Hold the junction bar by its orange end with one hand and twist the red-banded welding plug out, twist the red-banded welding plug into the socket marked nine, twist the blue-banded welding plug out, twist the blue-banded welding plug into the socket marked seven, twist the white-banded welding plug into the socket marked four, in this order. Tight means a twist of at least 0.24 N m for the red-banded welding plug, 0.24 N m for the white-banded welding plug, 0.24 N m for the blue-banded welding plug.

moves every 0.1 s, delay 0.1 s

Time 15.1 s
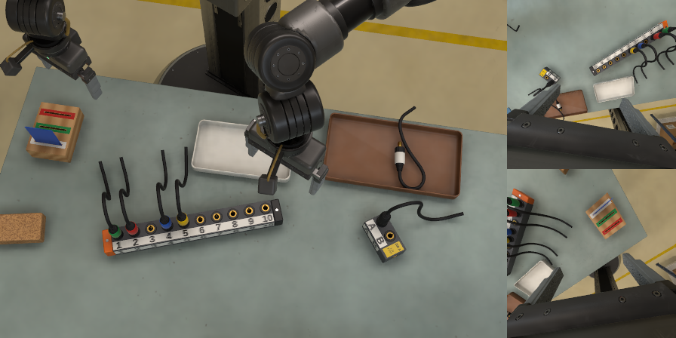C568 R410759403500600500418500557110e392656459 L510734345500600500418500557110e554659391

hold
R500498500 L500498500
R500494500e500494500 L500494500e500494500
R500488500e500488500 L500488500e500488500
R500482501e500481500 L500482501e501482499
R500477501e500478500 L500477501e500478500
R500472501e500475502 L500472501e498474502
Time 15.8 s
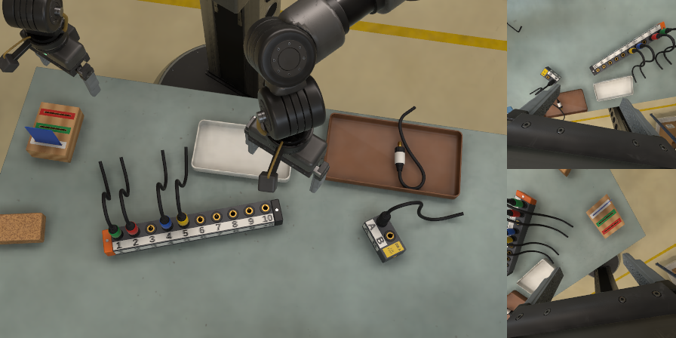C568 R410754403500600500418500557110e392652459 L510730345500600500418500557110e554655391

R500472500e500475502 L500472500e498474502
R499474500e500476502 L499473500e499475501
R499478500e500477500 L499477500e500478499
R500478500e500477500 L500478500e500478500
R500478500e500477500 L500478500e500477500
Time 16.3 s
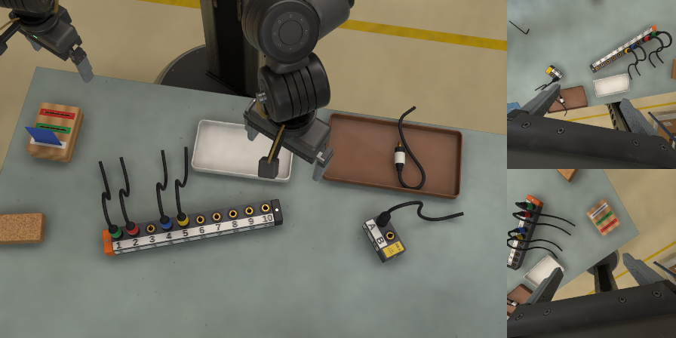C568 R410743403500600500418500557110e392640460 L510718345500600500418500557110e553643392

R500476500e500477500 L500476501e500476501
R500477501e500477500 L500477501e500477500
R500477501e500477500 L500477501e500478500
R500477500e500477500 L500478500e500478500
R500477500e500477500 L500477500e500477500
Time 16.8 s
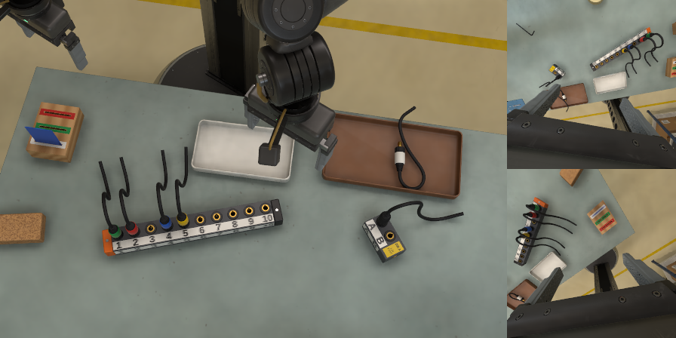C568 R410730403500600500418500557110e392629460 L510706345500600500418500557110e553632392

R500478500e500477499 L500478500e500477500
R500478500e500477499 L500477500e500477499
R500477500e500477500 L500477500e500477500
R500477501e500477500 L500477500e500478500
R500477501e500477500 L500477501e500478500
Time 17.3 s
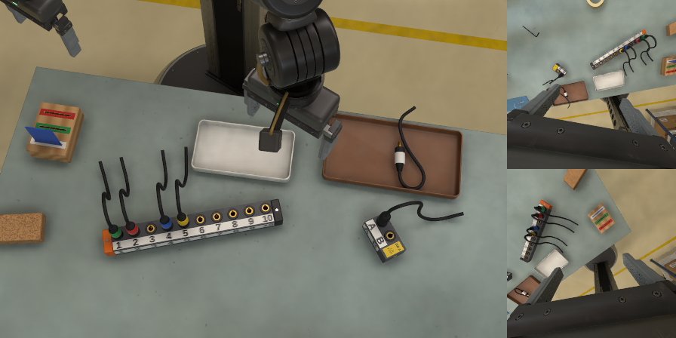C568 R410719403500600500418500557110e392617460 L510695345500600500418500557110e553620392

R499480500e499478499 L500479501e501479499
R499485500e499481496 L500485500e502481497
R500491500e499488497 L499491500e502488498
hold
L500499500
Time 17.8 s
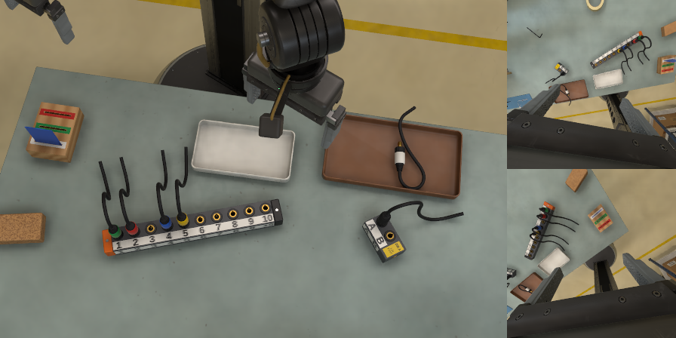C568 R410711403500600500418500557110e391608459 L510686345500600500418500557110e554611391

hold
hold
hold
hold
B500500506
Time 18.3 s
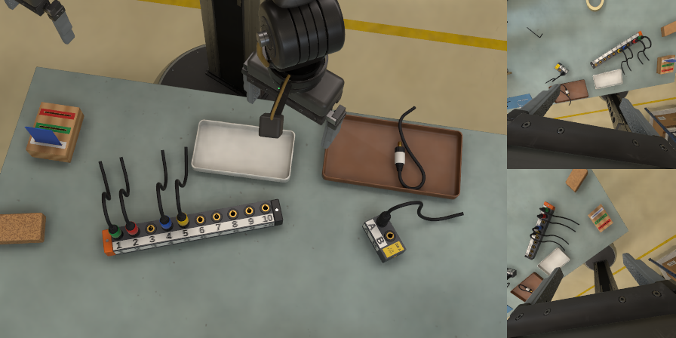C568 R410710403500600500418500557110e391608459 L510686345500600500418500557110e554611391

B500500517
B500500531
R502500500 L503500500 B500500544
B500500555
R503499500 L504500501 B500500564
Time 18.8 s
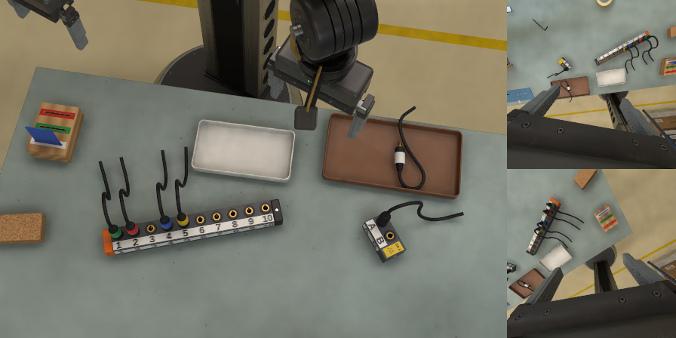C568 R416710399500600500414500552110e395608453 L519686348500600500414500552110e562611398

R502499500 B500500571
B500500575
B500500577
B500500577
B500500575
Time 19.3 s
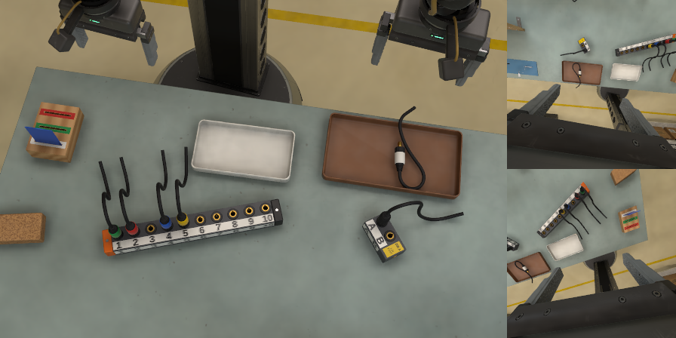C568 R446710387500600500403500526110e410608434 L560686367500600500403500526110e585611425

B500500571
B500500563
B500500553
B500500542
L497499499 B500500530
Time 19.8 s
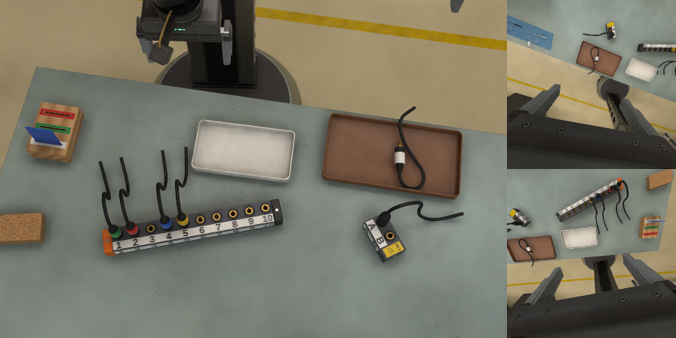C568 R474710385500600500400500502110e427608421 L590686393500600500400500502110e600611455

R497500500 B500500516
L497500498 B503500500
R497500499 B514500483
L498500497 B528499464
L497501492 B541498449
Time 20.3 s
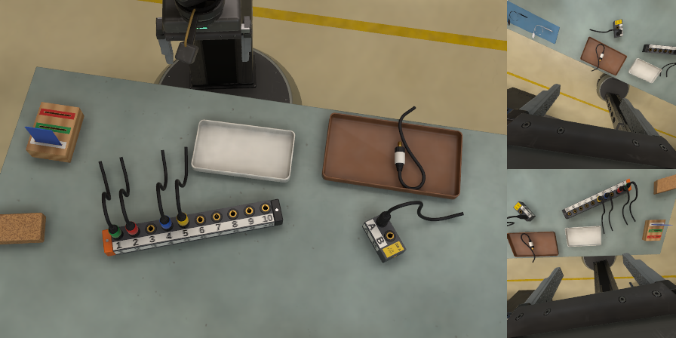C568 R480710385500600500400500497110e430608417 L594686398500600500400500497110e601611457

R496504490 B550497439
B555497434
B554497435
B547497442
B537498454
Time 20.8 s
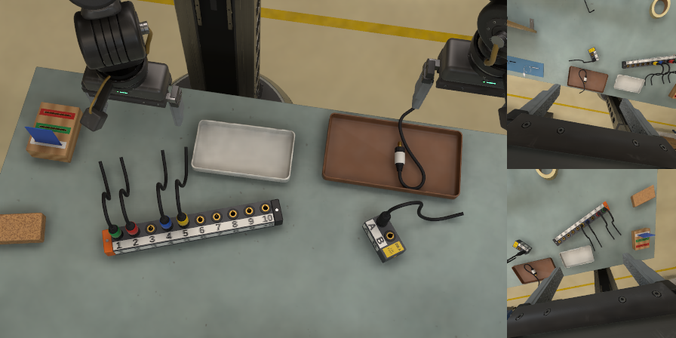C568 R451711357500600501402500520110e411608403 L566687344500600501402500520110e587611405

B523499473
R504497507 B509500491
L507498507
L507499506
hold
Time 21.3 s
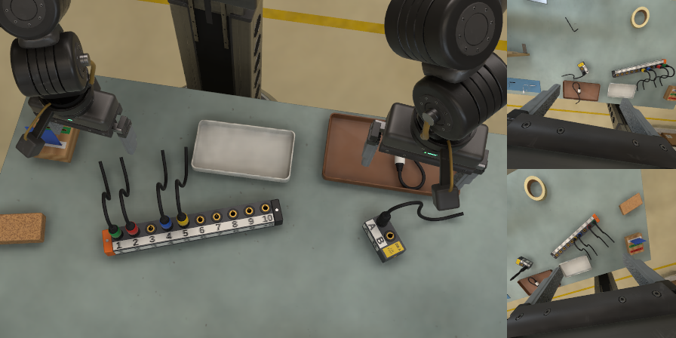C568 R438711350500600500404500528110e403608398 L551686326500600500404500528110e578611384

R498501498
L495500496
hold
hold
hold
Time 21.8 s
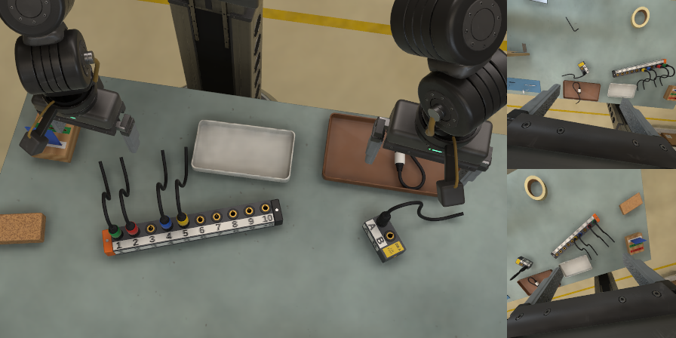C568 R438711350500600500404500528110e403608398 L551686327500600500404500528110e578611384

hold
hold
R498502499500504499500
R496505498501509499497
R496509497501516498500
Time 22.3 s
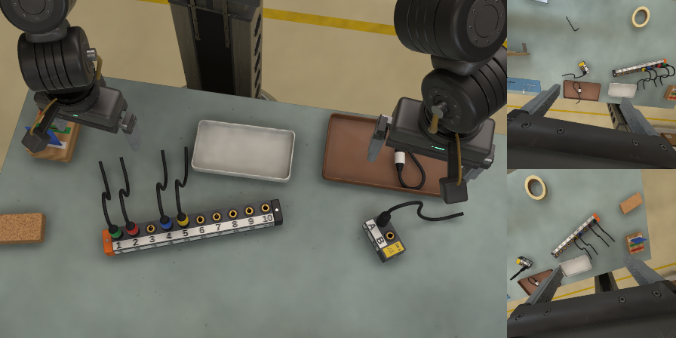C568 R439711351500600500405500530110e403608398 L552686327500600500404500528110e578611384

R496513497501523497496
R496516497501530496500e478518483
R494518496502536496497e472523480
R493520494503538496500
R492520494504538496496
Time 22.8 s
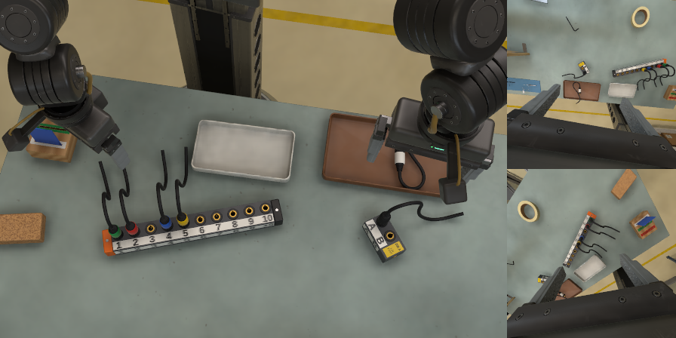C568 R437717349505600501425503566100e394615392 L552686327500600500404500528110e579611384

R492520495504537496500
R493519496505537496497
R494520496505537497500
R494519495506537497496
R493520495506537497500
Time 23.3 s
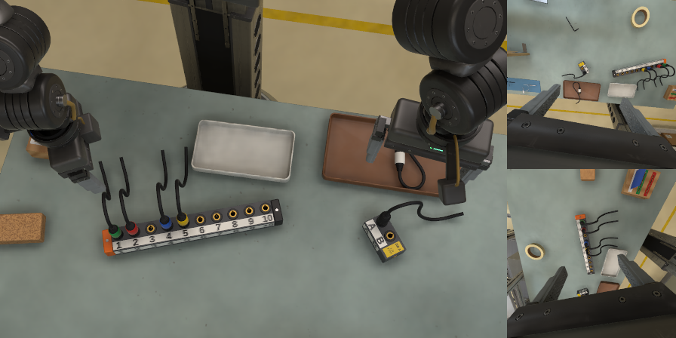C568 R433727347513599503480500598093e383626384 L552686327500600500404500528110e579611384

R492519494507537497497
R493520495507537497500
R493519495508537497496
R493520496509537497500e483524495
R493519495509537497497
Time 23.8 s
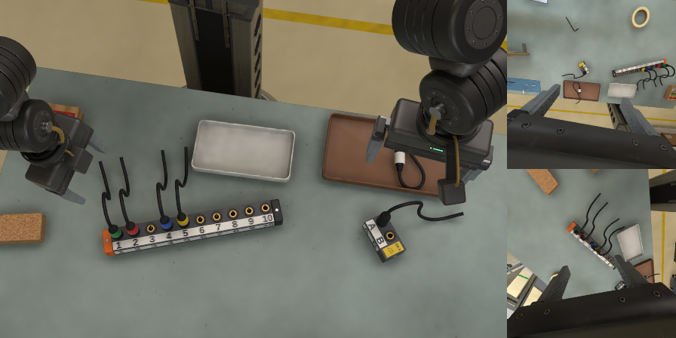C568 R430737344521598504542487590082e374639380 L552686327500600500404500528110e579611384

R493520495510537497500
R494519495510537497497
R493520495511536498500
R493520495512536498497
R493519495512536498500
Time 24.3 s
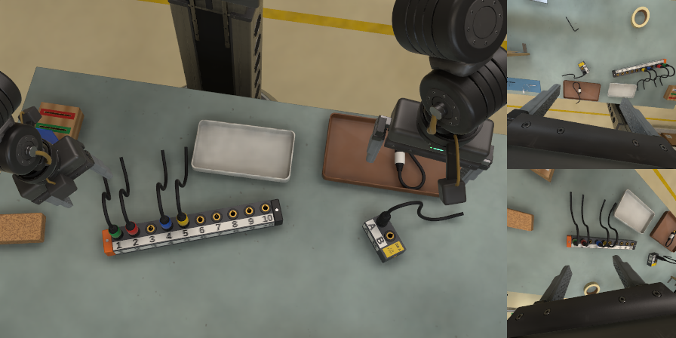C568 R426746342528596506585472545076e366652378 L552686327500600500404500528110e578611384

R493519495512536498500
R494519495513535498500
R493520495514535498500
R493520495514535498500e491525501
R493519495515535498500e491524501
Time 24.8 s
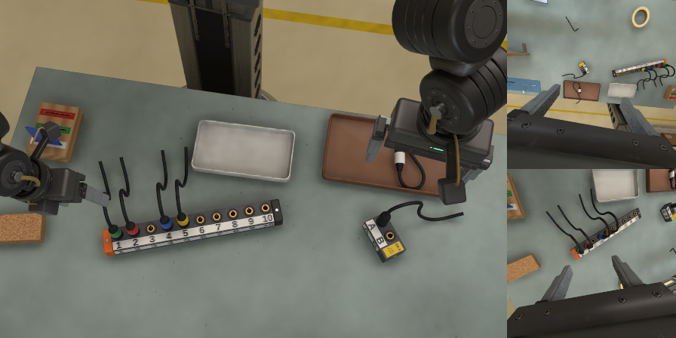C568 R423756339536593507592466482073e360666378 L552686327500600500404500528110e578611384

R493519495515535498500e492523502
R493519495516535499500e494526502
R494520495516534499500e495527502
R493519495517534499500
R493520495517532498500
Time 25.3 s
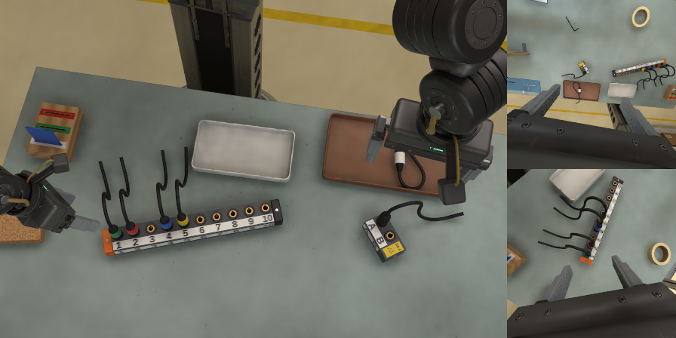C568 R420764337542590508568475431073e357678379 L552686327500600500404500528110e579611384

R493523496516530499500
R495529497513525499500
R497535498510518499500
R499540499506510500500
R500541499503505500500
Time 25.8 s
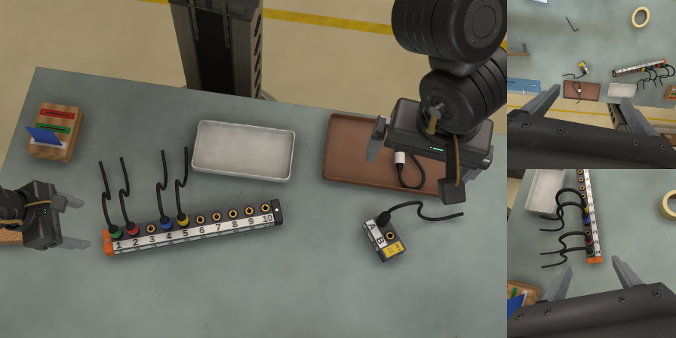C568 R417778334549587509522497403073e357692380 L552686327500600500404500528110e578611384

R501535499
R500527500
R500517500
R500510501
hold
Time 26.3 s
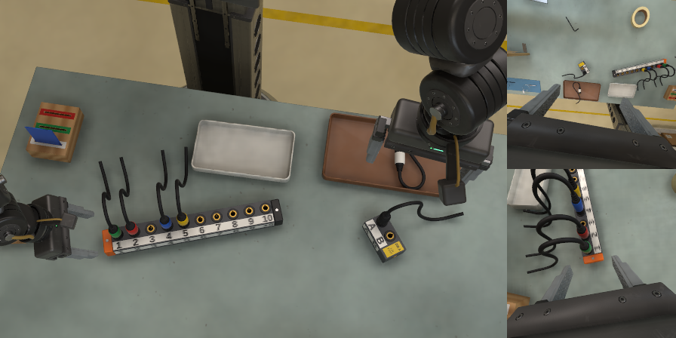C568 R417793334549586509518501402073e362702379 L552686327500600500404500528110e578611384

hold
hold
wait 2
L502500500499500501500
L505500501498501502500
L509501501497501504500
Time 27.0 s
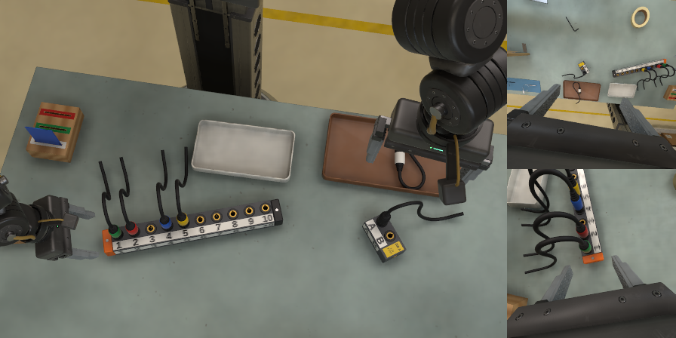C568 R417795334549587509518500402073e363703379 L552686327500600500404500528110e579611385

L511502501497501505500
R500500500 L513504501496501506500
L513505501495502507500
L513507501494503509500e529520518
L512509500493504510500e531525519
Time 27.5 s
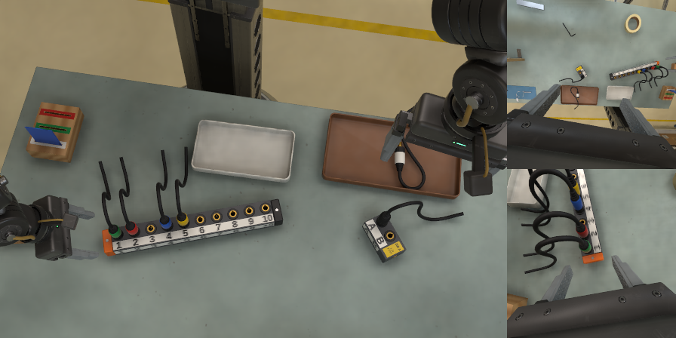C568 R417795334549587509518500402073e363703379 L556687327492600495405494530110e589617390

L510512499492505511500e533531519
L507514498490506512500e534539517
L502516496490507513500e532544515
L496518494489508514500e530551511
L488519491488510514500e527556506
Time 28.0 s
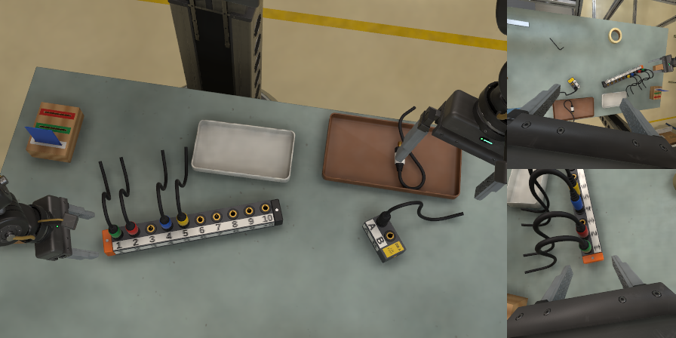C568 R417795334549587509518500402073e363703379 L561693327470594481411480541110e604633398

L479519488487511515500e522559500
L470518486486513515500e517563494
L461518484486514515500e510567485
L453518483486516515500e502566476
L445521482488517515500e493567469
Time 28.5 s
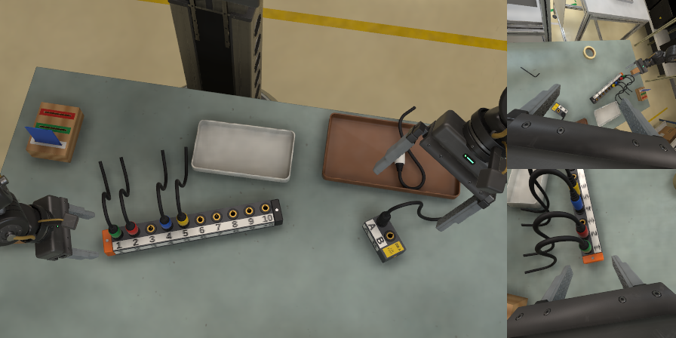C568 R417795334549587509518500402073e363703379 L550702321443577471428471563110e614663397

L438525483490519514500e484563461
L432530486493521513500e475557455
L426536490495523511500e467549451
L420541497496526509500e459543449
L416542503496527506500e451535446
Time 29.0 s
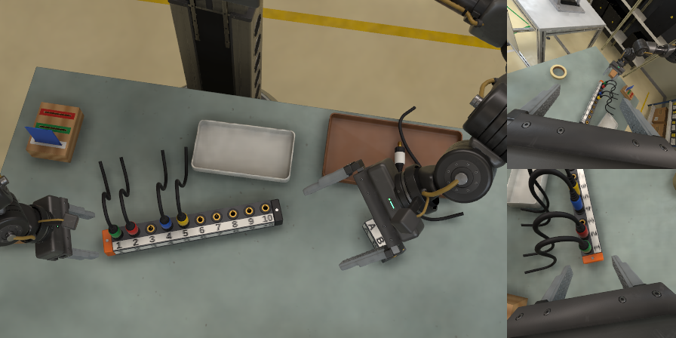C568 R417795334549587509518500402073e363703379 L520716314420558485461469587110e605692377

L414541510495529504500e445528448
L415537516494529502500e440518449
L417534522493530501500e437508452
L421531527491530499500e433501455
L430528528489529497500e433493460
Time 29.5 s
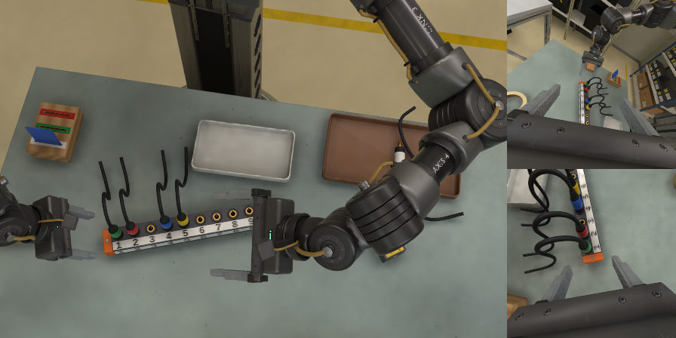C568 R417795334549587509518500402073e363703379 L482734318416552518505474597110e577704351

L437527529488529496500e432486465
L447525527487529495500e433480471
L456523525486528494500e434476476
L465522521485526493500e438473482
L473520516484525493500e441471487
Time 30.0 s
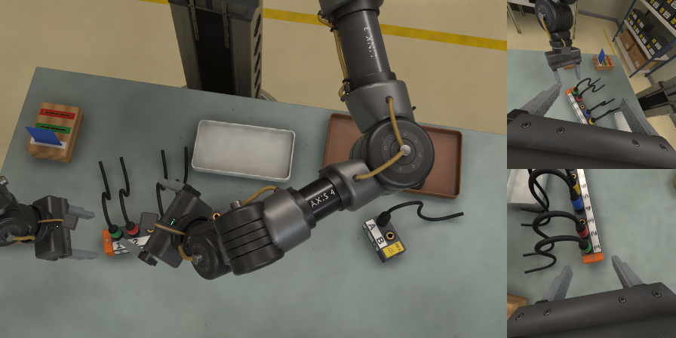C568 R417795334549587509518500402073e363703379 L449748333439564547555492583110e543698335

L480518510484524492500e443469492
L486515505485522492500e448470497
L490512500486519492500e453472500
L494509496486517493500e460474501
L497507493487516493500e463476504
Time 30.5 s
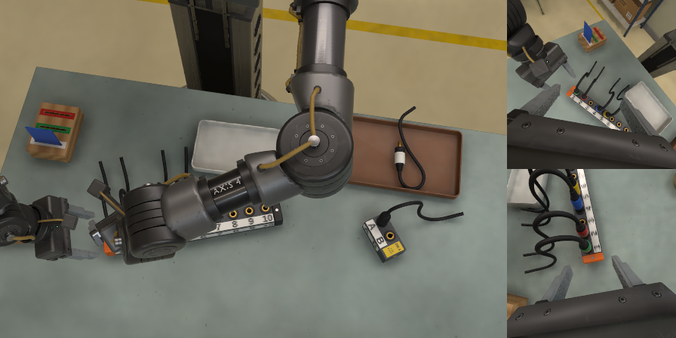C568 R417795334549587509518500402073e363703379 L439756337464580548581501558110e517683331

L499504492488514494500e469477505
L500502492490512494500
L500501491492509495500
L500501493494507496500
L500499494495505497500
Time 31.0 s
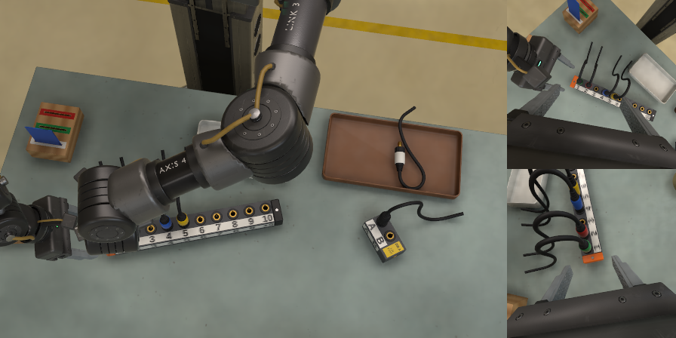C568 R417795334549587509518500402073e363702379 L438759333485592537594501535110e501674334

L501499496
L501500499498502499500
L501500500
hold
hold
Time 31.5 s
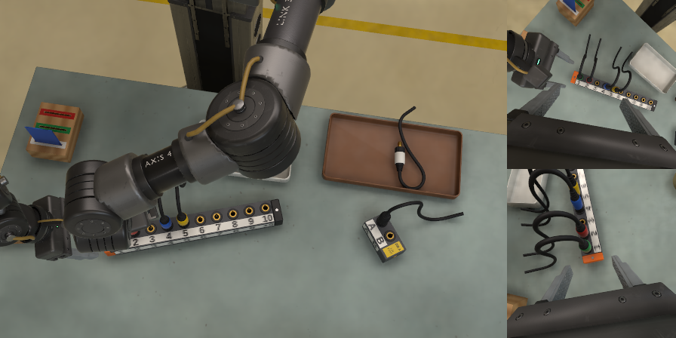C568 R417795334549587509518500402073e363702379 L438759332490594532595500530110e498671335

L500505500500499500478
L500511500500499500460
L500522501500500500460
L500529501500500501460
L499534501500500500460
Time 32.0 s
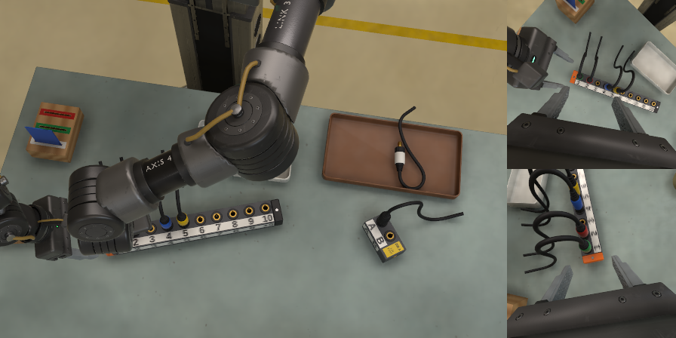C568 R417795334549587509518500402073e363702379 L438765332490594532595500530071e498674335

L499533502500500500462
L499527503500500500500
L500519503
L499511502
L500507501
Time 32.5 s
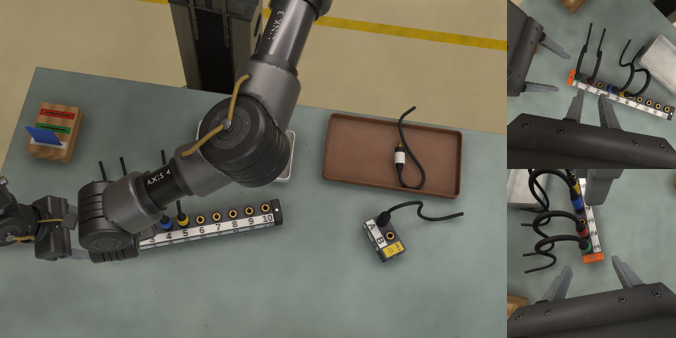C568 R417795334549587509518500402073e363702379 L438777332490594533595500531026e495684336

L500503501
hold
hold
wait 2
R501502500 L499503500
R501505500 L498508501
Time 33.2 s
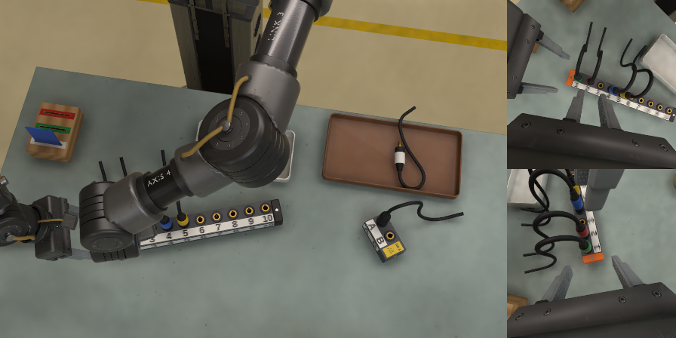C568 R417795334549587509518500402073e363702379 L438779333489594533595500531026e495686336

R502511500 L497516504
R503515500 L497522507
R504518500 L497527509
R504519501500500500496 L497528509
R505518501 L497524508
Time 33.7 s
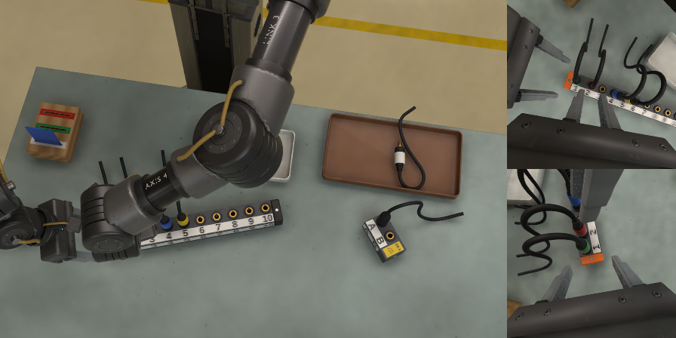C568 R418800334549586509518500402073e367706379 L436787335489594533595500531026e492691338

R506516501500500500494 L497520507
R506515501 L498515505
R506514501 L499514505
R506513502500501501497 L499511504
R506511502 L499510504
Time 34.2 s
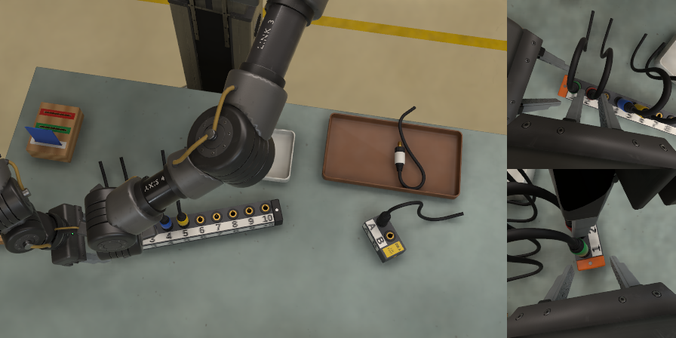C568 R421808334549586509518500402067e373712379 L435797338489594533595500531026e490698340

R504508501 L499508503
R502506500 L499506502
R501503500
hold
hold
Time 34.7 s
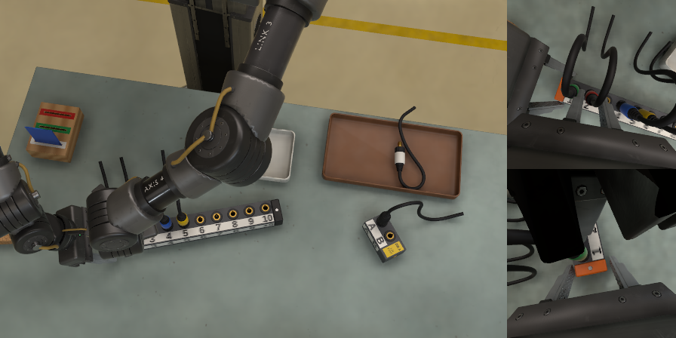C568 R422812335549587509517500402065e376714379 L435801339489594533595500531026e489701341

hold
R500500500500500500460 L500500500500500500474
R500500500500500500460
R500500500500500500460
R500500500500500500460
R500500500500500500490
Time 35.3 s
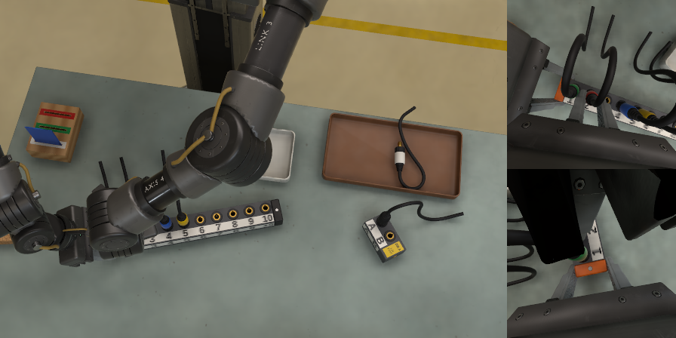C568 R422812335549587509517500402050e376714379 L435801339489594533595500531020e489701341

R500500500500500500490
R500500500500500500490
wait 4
L500499500500495500500
L500500500500488500500
L500500500500478500500
L500500500500469500500
L500500500500463500500e540512493
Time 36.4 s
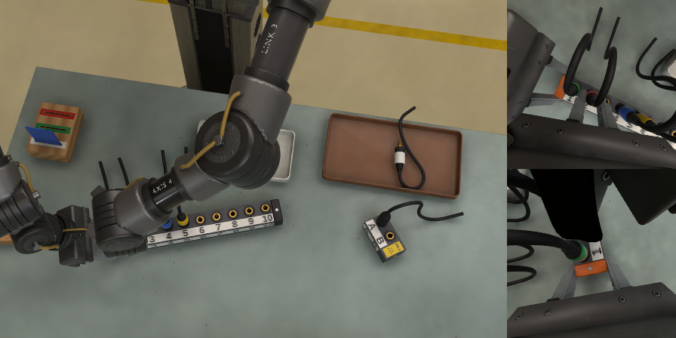C568 R422812335549587509517500402050e376714379 L435801339485594531590500544020e494702340

L500500500500459501500
L500500500500458501500
L500500500500458501500
L500500500500459501500
R500500500500500500500 L500500500500458501500e519515504
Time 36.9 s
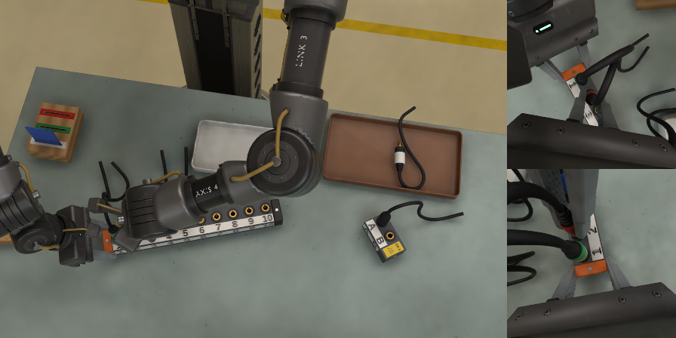C568 R422812335549587509517500402050e376714379 L435800339469594514543500590020e511710338

L500500500500458501500
L500500500500458501500
L500500500500459501500
L500500500500460501500
L500500500500462501500
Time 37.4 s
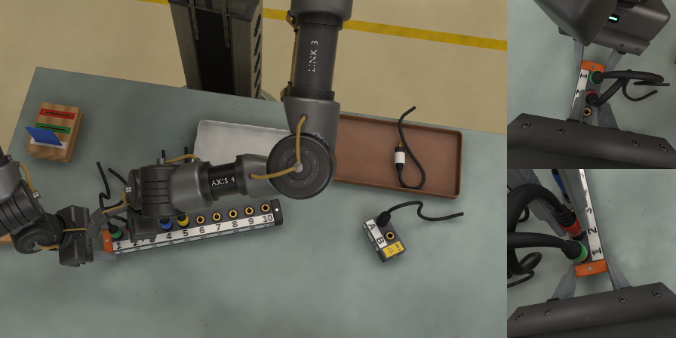C568 R423812335549587509518500402050e376714379 L435800339467594490474501596020e517718341

L500500501500465500500e485509506
L500500501500471500500
L500500501500477500500
L500500501500482500500
L500500501500486500500
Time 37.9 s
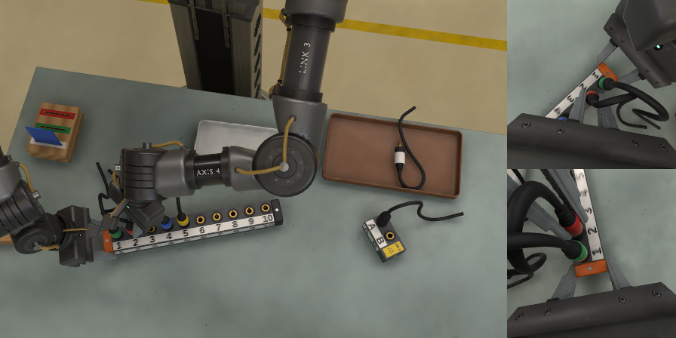C568 R423812335549587509517500402050e376714379 L435800339477594475427500568020e511723344

L500500501500491500500
hold
hold
hold
hold
L499500501500502501500
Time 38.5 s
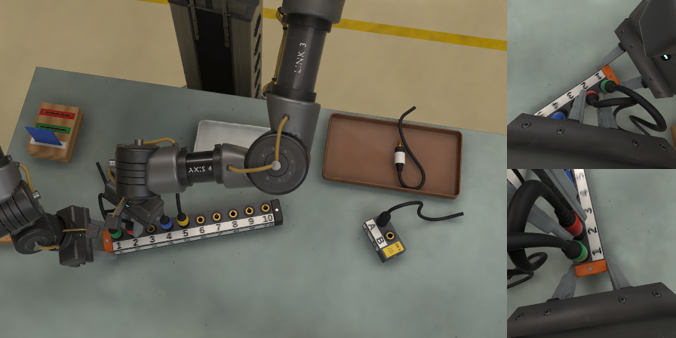C568 R423812335549587509518500402050e376714379 L435800339480594472419501558020e508724345

L499499500500505501500
L499498500501506501500
L499495500501504500500
L500493500
L500491500
